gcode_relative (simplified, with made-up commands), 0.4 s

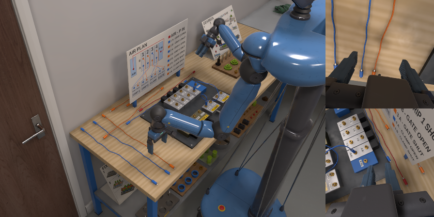R 624 -227 218, 16 61 -78, 97 -26 0, 24. L 385 458 85, 0 0 -100, 0 -100 0, 94. Base. Camera -312 1261 1279, 48 -58 -66, -76 -65 2

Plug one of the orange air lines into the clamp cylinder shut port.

T1 G91 G1 X0.2 Y0.2 Z-0.3
M100 (base) 59.0 -56.7 0.0
